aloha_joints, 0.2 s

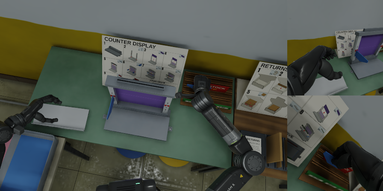R joints 113 53 -84 93 52 -72 52, 689 -327 117, 22 -13 -97, 96 -17 24, 0, tips 15 41 124, 21 53 125, 4 54 125, -12 63 122, -27 65 109. L joints 128 83 -86 101 123 -56 18, 526 318 236, 9 -66 -75, -96 14 -24, 60, tips 15 -9 124, 21 -84 125, 4 -85 125, -12 -85 122, -28 -87 109. Torso joints 110. Base. Camera 224 -32 1163, 37 -2 -93, -2 -100 2
[2.234, 1.455, -1.500, 1.771, 2.145, -0.974, 0.318, 0.63, 0.015, -0.009, 0.124, 0.021, -0.084, 0.125, 0.004, -0.085, 0.125, -0.012, -0.085, 0.122, -0.028, -0.087, 0.109, 1.964, 0.933, -1.459, 1.620, 0.902, -1.249, 0.909, 0.00, 0.015, 0.041, 0.124, 0.021, 0.053, 0.125, 0.004, 0.054, 0.125, -0.012, 0.063, 0.122, -0.027, 0.065, 0.109, 0.110, 0.000, 0.000, 0.000]

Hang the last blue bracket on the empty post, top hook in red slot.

[2.234, 1.456, -1.499, 1.772, 2.145, -0.974, 0.318, 0.63, 0.015, -0.008, 0.124, 0.021, -0.085, 0.125, 0.004, -0.085, 0.125, -0.012, -0.085, 0.122, -0.027, -0.087, 0.109, 1.963, 0.967, -1.449, 1.668, 0.924, -1.236, 0.880, 0.00, 0.018, 0.059, 0.116, 0.020, 0.038, 0.118, 0.004, 0.049, 0.123, -0.012, 0.063, 0.122, -0.027, 0.064, 0.109, 0.110, 0.000, 0.000, 0.000]
